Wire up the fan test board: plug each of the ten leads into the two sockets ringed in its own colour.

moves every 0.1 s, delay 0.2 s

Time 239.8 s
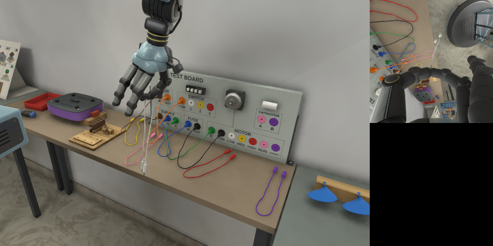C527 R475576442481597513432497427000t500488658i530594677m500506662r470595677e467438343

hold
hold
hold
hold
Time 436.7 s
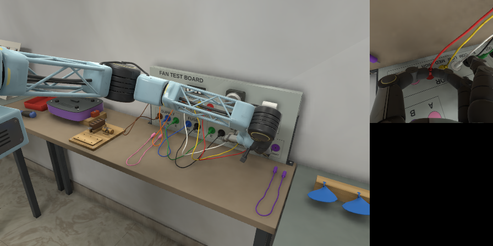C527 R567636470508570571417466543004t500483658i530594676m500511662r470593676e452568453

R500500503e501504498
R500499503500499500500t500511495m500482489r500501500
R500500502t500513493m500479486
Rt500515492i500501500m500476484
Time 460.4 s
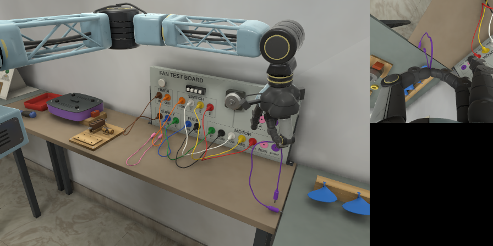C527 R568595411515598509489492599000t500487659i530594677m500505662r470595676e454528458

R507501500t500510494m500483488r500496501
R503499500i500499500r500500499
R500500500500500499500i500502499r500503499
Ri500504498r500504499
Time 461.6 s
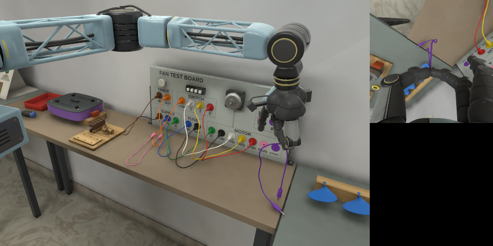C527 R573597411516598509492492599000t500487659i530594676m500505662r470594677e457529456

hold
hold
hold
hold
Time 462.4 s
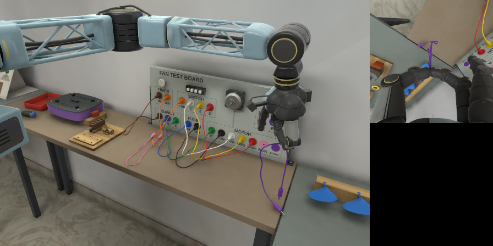C527 R573597411516598509492492599000t500487659i530595676m500505662r470595676e457529456

R496488491500513500500
R494485488500517500500t500511493m500481487
R493488487500518501500t500513491m500479484
R491493487499519501500t500515490m500476481e496501505
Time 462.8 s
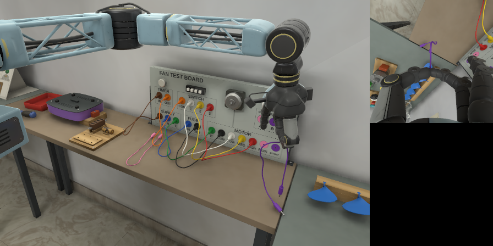C527 R572593409518598508503492600000t500487659i530595676m500505662r470595676e457528456

R490497487499520500500t500517488m500473478e493504505
R488502488499519500500t500519487m500471476e493506507
R488504488500518500500t500520485m500468472e493505505
R489507491500516500500e493506505
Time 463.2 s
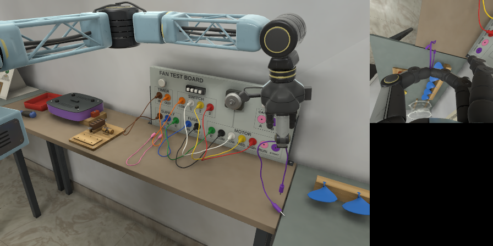C527 R568591403519598502530492595000t500487659i530595676m500505662r470595676e454527458

R491510495500513500500e493508505
R492511498499509500500
R493511499499507500500
R493512501500505500500t500519487i500499500m500470475r500499501
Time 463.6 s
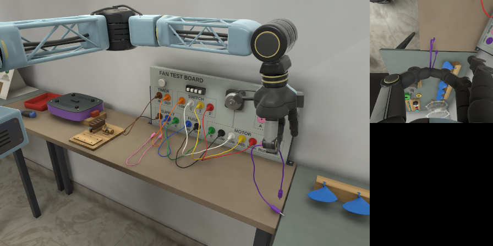C527 R564594400519598498549492587000t500487659i530595676m500505662r470595676e452530460

R493512503500504500500t500516489i500496501m500474480r500496502
R492512504t500513491i500494502m500479484r500493503
R491512505t500510494i500496501m500483488r500496502
R489513506500501500500i500501500r500500499
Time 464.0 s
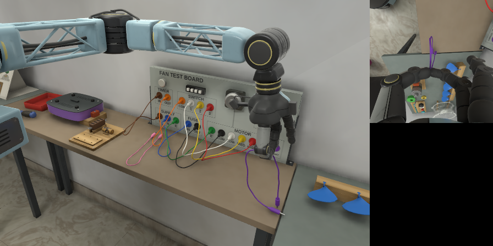C527 R561599400519598497555492583000t500487659i530592677m500505662r470593677e449533461

R486515508i500503499r500503499e487512507
R484516510i500504499r500504498
R483518510
R482520511501499501500i500502499
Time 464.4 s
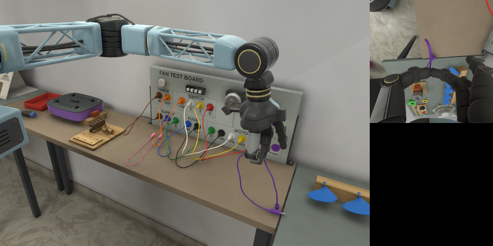C527 R555606404519598496556492582000t500487659i530592677m500505662r470592677e442537465

R480523511
R480524512501499500500r500501500e481513508
R479526512501499500500e480514508
R480527512502499500500e481514507
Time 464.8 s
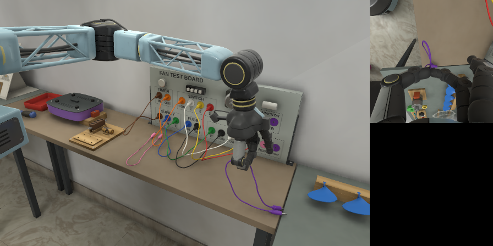C527 R548614408518598498556492583000t500487659i530594676m500505662r470594676e437540467

R481527510502499500500e482513506
R483526510502498500500
R484527509
R484527509502498500500
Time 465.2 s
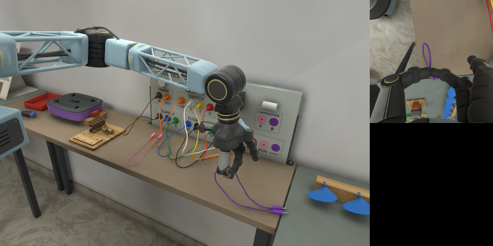C527 R540624412519598500554490583000t500487659i530594676m500505662r470595676e429546470

R485528509e486513503
R486526508501498500500e487515502
R487524507501498501500e489515501
R489521505501498500500
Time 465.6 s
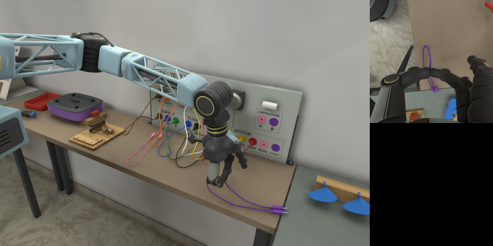C527 R534636416519598503552488584000t500487659i530594676m500505662r470594676e423550472

R491519504501498500500
R492519505500498500500
R493517504500498500500
R495510503
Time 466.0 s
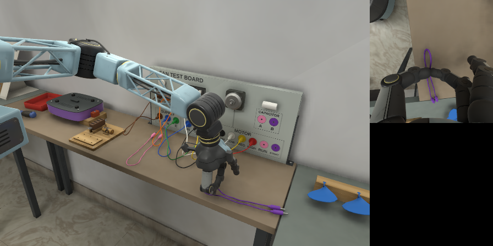C527 R530644418518598504550487586000t500487659i530594676m500505662r470594676e419555472

hold
R500500500
hold
R501500501
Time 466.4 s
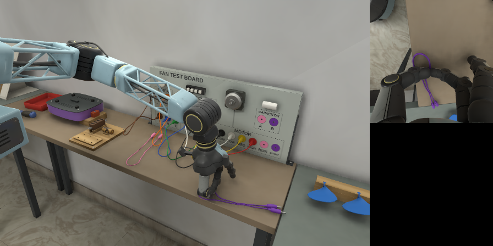C527 R528648419518598504548487587000t500487659i530594676m500505662r470594676e417557473

R503501505503501499500e500501500
R506502510506502497500
R508503512507503497500
R507503512506502497500i500501500
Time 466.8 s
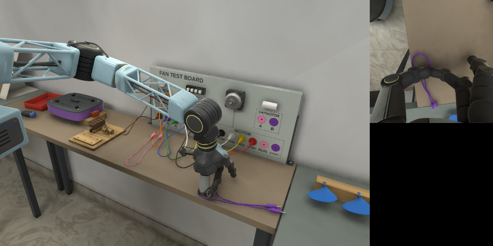C527 R529648420519598507549485586000t500487659i530594676m500505662r470594676e417557472

R505502507504501498500t500503496i500508496m500493492r500508496
Rt500492499i500517491m500510497r500519490
R500500500t500483499i500522487m500522498r500522486
Rt500482501i500521485m500523500r500520486
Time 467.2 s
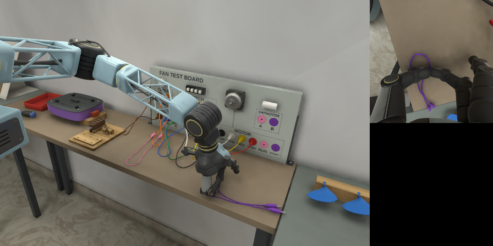C527 R532649424523596513551477583000t500486657i530602672m500506659r470603672e419556472

Rt500485501i500513489m500515501
Rt500490501i500508493r500508494
Rt500492501i500504497
hold
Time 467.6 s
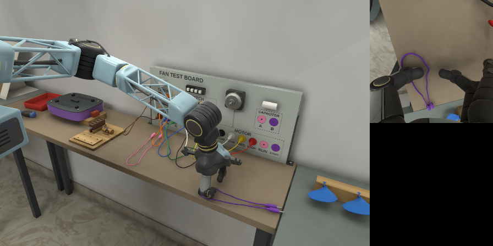C527 R532649425523596513551477583034t500470657i530622659m500527660r470623659e419556472

hold
Rt500498501
hold
R500500500t500500501
R500493500t500500502
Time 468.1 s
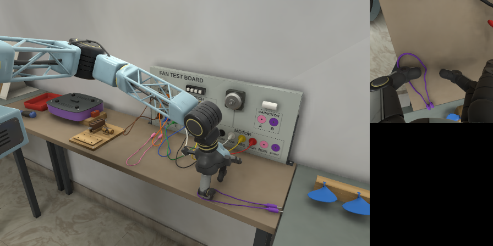C527 R532649425523597513551477583039t500466657i530625657m500528660r470624657e418556472

R500484499t500501501e498494502
R498478498t500503500e496492503
R494475498499499500500m500499500
R486470497499498501500t500506499m500495500
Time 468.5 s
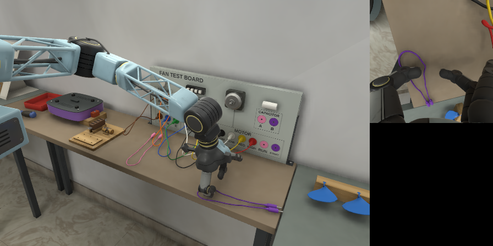C527 R532645424523596513551477583039t500466659i530625657m500528660r470625657e418554473

R477465496498498501500e482481508
R465468498498498501500t500505500m500495500e470483510
R455476502498498501500e461486510
R449484506499498501500t500503500e453488510
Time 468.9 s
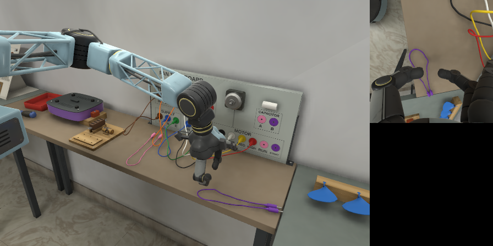C527 R525632423522597512549479585029t500471658i530625657m500524660r470625657e414548475

R447489509t500503499e448492508
R446493511500498501500t500500499m500498499e446493506
R446495513t500504497i500497502m500491496r500496504e444494503
R447499516499498501500t500502500i500499500m500500501r500501500e442493500
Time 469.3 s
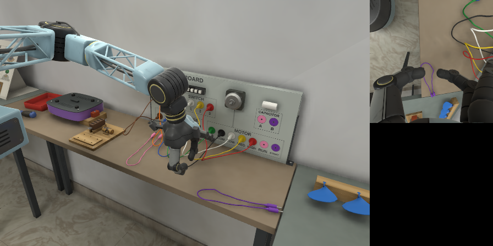C527 R504626426522597512547479586024t500474658i530625657m500522660r470625657e395543479

R449501520t500503499i500499501m500496499r500498502e439494497
R451506524499498501500t500500501i500502498m500504502r500501499e440494494
R453508527499498501500e439495491
R456512530499498502500i500501499e443497489
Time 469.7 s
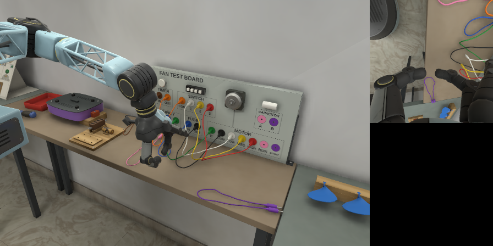C527 R481626434521597512544480587017t500477657i530624658m500518659r470623659e364540478

R458514532499498502500r500502498e445497487
R460515533499498501500e449498484
R461514532499498501500e452497483
R467512526r500503497e461498485
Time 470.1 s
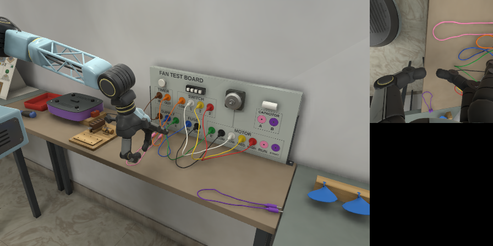C527 R465631445520597511542482589021t500476657i530625657m500521660r470623659e347539475

R476509519499499501500
R487505510
R495501504
hold
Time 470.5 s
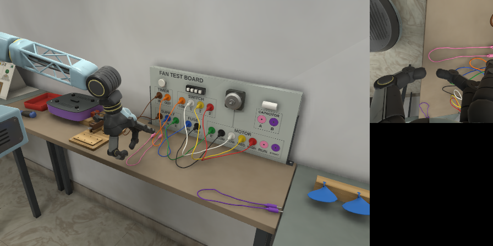C527 R453635454519598509541483590021t500476657i530625657m500521660r470622659e330538468

hold
R501511500499501500500
R501522501498503500500e501512500
R501528502498503501500e502518500
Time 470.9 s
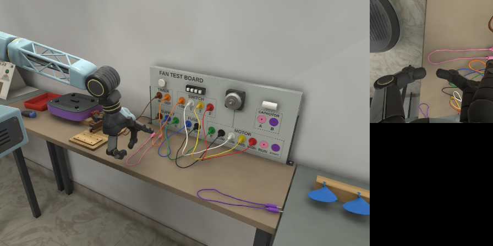C527 R452635455519598509541484590021t500476657i530625657m500521660r470622659e329538468

R501525501499503501500
R501521500
R500517500500501500500
R500514500e498510499
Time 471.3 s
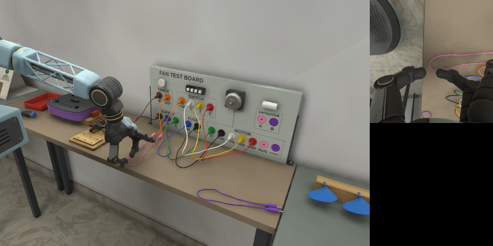C527 R453646455518598506545486588021t500476657i530625657m500521660r470622659e331543468

R500511500e499509499
R500507500e499507499
Rt500500502m500499500r500502498e500502500
Rt500503502m500495500
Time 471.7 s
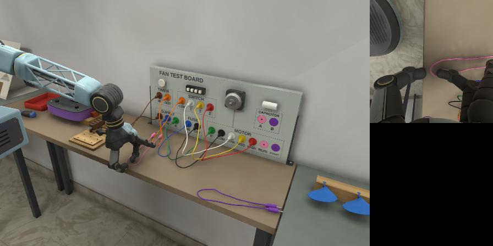C527 R453651455518598506545486588020t500477656i530625657m500521660r470622659e331547468

hold
Rm500495500r500503497
Rt500502502m500495500
Rm500495500
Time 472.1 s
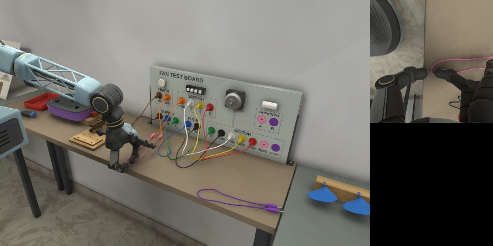C527 R452651455518598506545487588014t500480656i530625657m500517660r470621660e331547468

Rt500502502m500495500
Rt500502502m500495500
Rt500503502m500495500
Rt500503502
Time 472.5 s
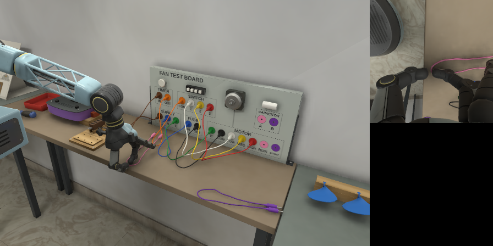C527 R452651455518598506545487588006t500481656i530625657m500511660r470621661e331547468

Rt500503502m500495500
Rt500503502m500495500
R500502501t500503502
R500496500t500503502m500500501
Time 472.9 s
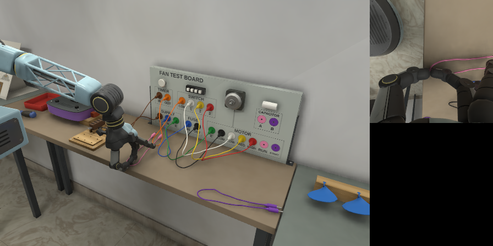C527 R453651455518598506545487588000t500486656i530625657m500506660r470621661e331547468

R499488499500499500500t500501501m500500499
R497483492500498502500t500506496i500497503m500487492r500502498e500489502
R494483485499496504500t500513491i500493506m500475482r500499501e505490503
R493483480498494506500t500518487i500493506m500468475r500495504e508490505
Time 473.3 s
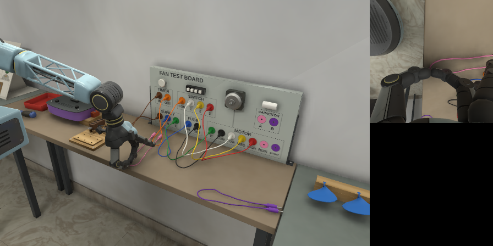C527 R452647454517598506544487589000t500488658i530624657m500506661r470620661e331544468

R493481482497492507500i500492506m500470476r500493505e509490505
R495475485495491506500t500517489i500492506m500473478r500492506e509485505
R498469491494490506500i500492506m500474478r500492505e508482505
R500466495493489505500i500492505r500492505e505483503
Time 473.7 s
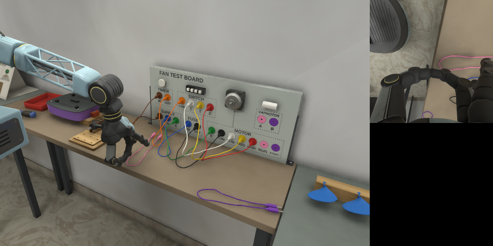C527 R449640447510599504537493593000t500489656i530616664m500504660r470614666e333541469

R501463499493489504500t500514491i500492505m500478482r500492505e502482502
R501465501494487502500t500510493i500492505m500483486r500492505e499482500
R502465502496486501500t500506495i500492505m500488490r500492505
R503463505497484499500t500502497i500491504m500494494r500491504
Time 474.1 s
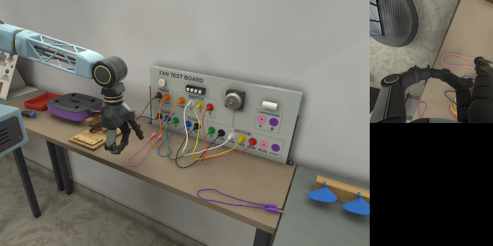C527 R449625445504600496520504598000t500488656i530605672m500505660r470603673e335532471

R503465506498483499500t500498500i500491504m500499498r500491504e492488496
R503466509499482498500t500497501i500495502m500502500r500499500e490489496
R503467510500482497500t500497501i500502499m500502500r500504497e492487495
R504468511501481497500i500508496r500509495e491482495
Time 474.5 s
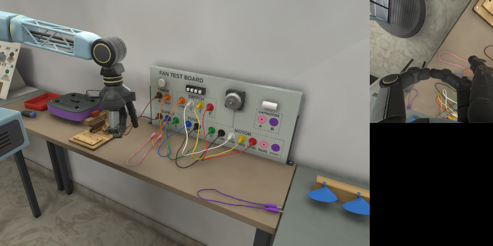C527 R450610448506600494496506600000t500486656i530595677m500507659r470594677e332526469

R503472511502481498500t500506497i500512494m500489493r500511494e493484496
R503472512502482498500t500514492i500508496m500478485r500508496e495483496
R503474512503483498500t500518489i500500499m500475480r500500499e497485497
R503478513503483498500t500513492i500493504m500481486r500491504
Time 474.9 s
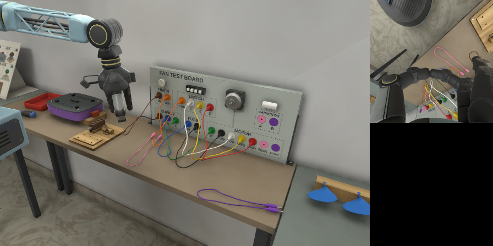C527 R451597453511599499470504595000t500487655i530605671m500504657r470605671e329518467

R502478514503483499500t500508494i500491504m500486490
R502479514503482499500t500504497i500491504m500491494r500491504
R503478515504482499500t500500499i500491504m500497498r500491504
R503479515504482499500t500497501i500491504m500503501r500491504e504482498
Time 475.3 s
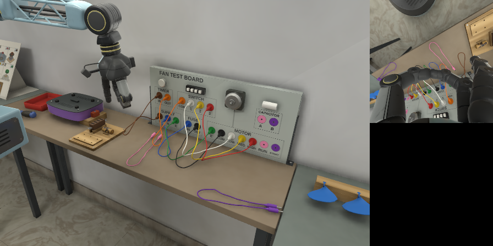C527 R452589458512599505450501587000t500487655i530597675m500504657r470597675e329514467

R502479515504482500500t500496501i500495502m500505502r500496502e505482499
R502481514504483500500i500507497r500508497
R502484512503486500500t500502499i500515493m500497498r500515493
R502491507502492500500t500511494i500515492m500484489r500515493
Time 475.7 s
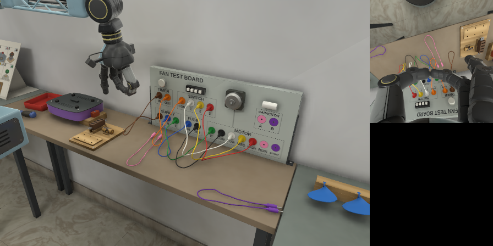C527 R453580464510599513429498571001t500484656i530589679m500508658r470589678e330506466

R500496503t500500502i500528481m500503502r500528481
Rt500499503m500505505r500523484
Rm500505504
R501502499t500496501m500508501
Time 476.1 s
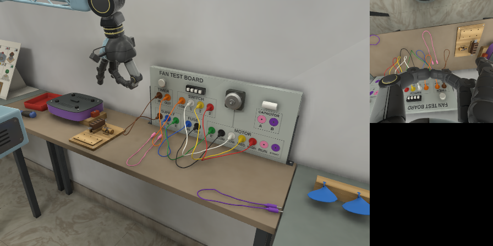C527 R453577467509598517422496563000t500485656i530615664m500507658r470615664e332501465

R501511498500503500500t500494500m500510500
R502523495500506501500t500491500m500511500
R503536493500509501500m500508500e504523507
R504544491500511501500e505528508
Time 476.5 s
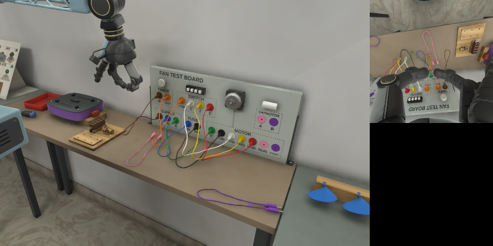C527 R453580466509598517424496565012t500481658i530624657m500516660r470624657e332501466

R503549491500513501500e506531508
R503549490500513502500e507527508
R503550489500513502500e508527507
R504549490500513501500t500501501m500499500e509529506
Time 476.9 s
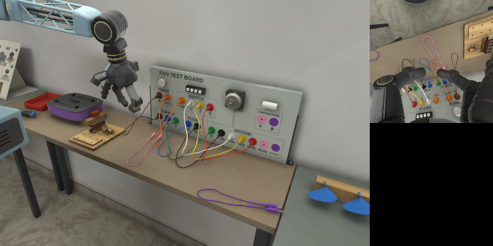C527 R455598463510598515436495577023t500476657i530624657m500522660r470624657e334511469

R503548491500513501500e509529505
R504549490500513501500t500501500e510528506
R504549490501513501500e511528505
R503545491501512501500
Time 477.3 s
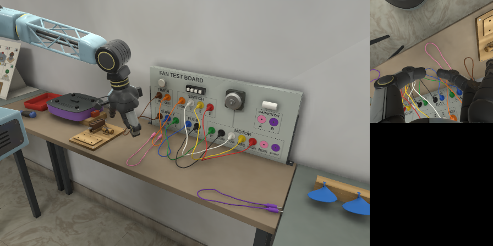C527 R456619459510599513451494587022t500476658i530624657m500522660r470624657e338523471

R502539492501510501500e508522503
R502526495501507501500e506517502
R501514496500504500500e503510500
R500504499500501500500
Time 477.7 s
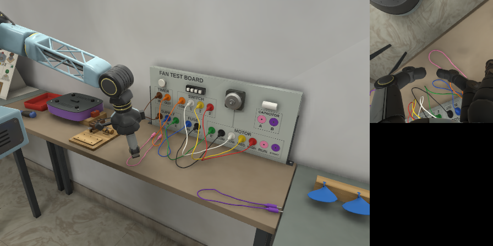C527 R458636455511599512466492594022t500476658i530624657m500522660r470624657e342533473

hold
hold
R499509500500499500500
R499518500500497500500
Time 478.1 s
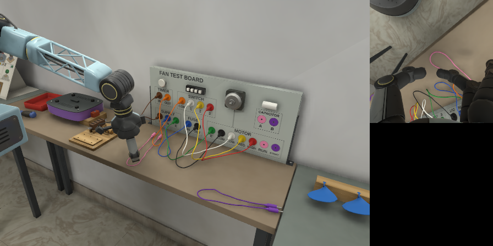C527 R458638455510599512468492594022t500476658i530624657m500522660r470624657e343535474

R499522500e502517499
R500518501500498500500e501515499
R499516500e501512499
R500514500e501508500
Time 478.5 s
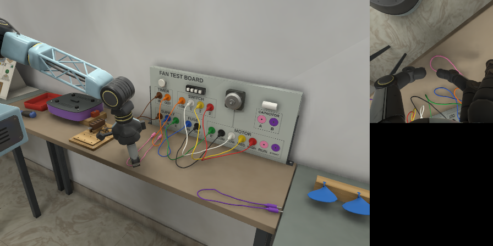C527 R457645455510599512466492594022t500476658i530624657m500522660r470624657e344539473

R500512500e502509499
R500510500
R500506500
hold
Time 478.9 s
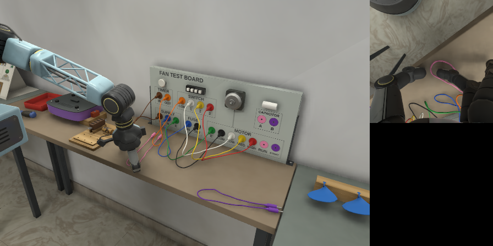C527 R457650455510599512465492593022t500476658i530624657m500522660r470624657e344543473

Rm500498500
Rt500503501m500495500
hold
Rm500495500
Rt500502501m500495500
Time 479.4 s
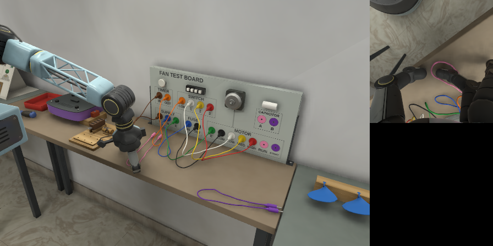C527 R457651455510599511465493593017t500478656i530624657m500519660r470624657e344544473

Rt500502501m500495500
Rt500503501m500495500
Rm500495500
Rt500503501m500495500
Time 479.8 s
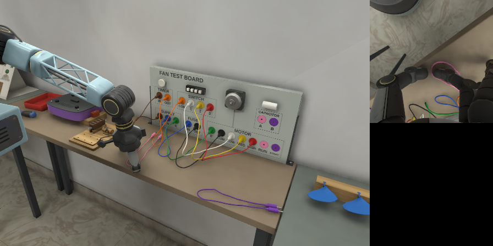C527 R457651455510599512465493593008t500481656i530624657m500513660r470624657e344544473

Rt500503501m500496500
Rt500503501
Rt500503501m500496500
Rt500503501m500495500
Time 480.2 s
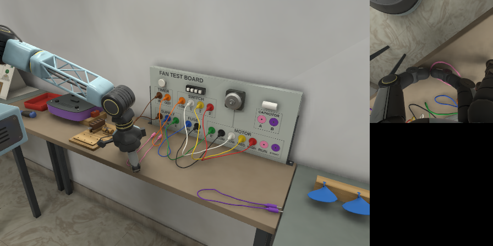C527 R457651455510599512465493593000t500485657i530624657m500507660r470624657e344544473

Rt500504501
Rt500504501
Rt500503498i500499501m500493496r500499501
Rt500510493i500496504m500481487r500495505
